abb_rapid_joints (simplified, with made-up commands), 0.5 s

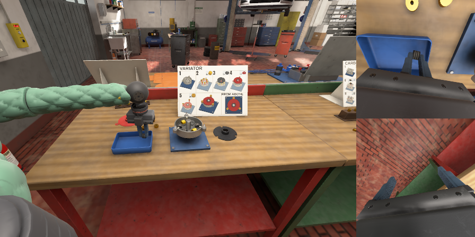R joints 114 78 -100 106 -81 102 -151, 660 -559 224, 0 0 -100, 0 100 0, 110. L joints 101 86 -103 127 -91 88 66, 553 481 49, 0 0 -100, 43 -90 0, 17. Torso joints 623. Head 31 32. Camera 135 45 503, 73 43 -54, 51 -86 0
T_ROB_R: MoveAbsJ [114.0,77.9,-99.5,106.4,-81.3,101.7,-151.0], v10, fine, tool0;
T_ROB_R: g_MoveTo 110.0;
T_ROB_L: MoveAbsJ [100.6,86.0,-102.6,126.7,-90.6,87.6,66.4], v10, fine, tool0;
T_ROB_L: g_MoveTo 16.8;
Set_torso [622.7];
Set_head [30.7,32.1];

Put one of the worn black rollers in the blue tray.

T_ROB_L: MoveAbsJ [98.8,85.9,-103.2,126.6,-92.2,85.7,66.4], v50, fine, tool0;
T_ROB_L: g_MoveTo 0.0;
Set_head [30.6,32.1];
